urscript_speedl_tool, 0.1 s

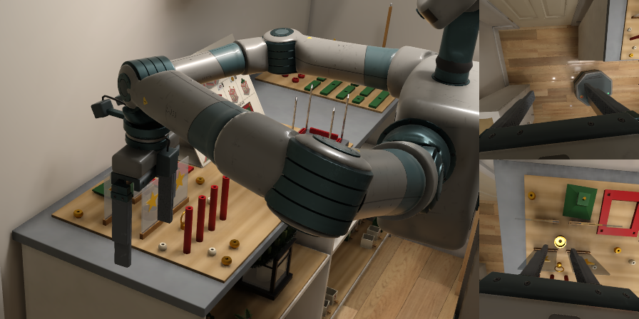R -149 944 1662, 0 100 0, 53 0 85, 58. L -96 677 1010, 0 100 0, 38 0 93, 128. Base. Camera 1068, 4 47 88, 100 -8 0

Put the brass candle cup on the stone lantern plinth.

speedl(in_tool([-0.005, 0.005, 0.073, 0.00, 0.00, 0.00]), a=5) # right
rq_move(140) # right
speedl(in_tool([0.000, 0.000, 0.000, 0.00, 0.00, 0.00]), a=5) # left
rq_move(0) # left
set_base([0.000, 0.000, 0.00])
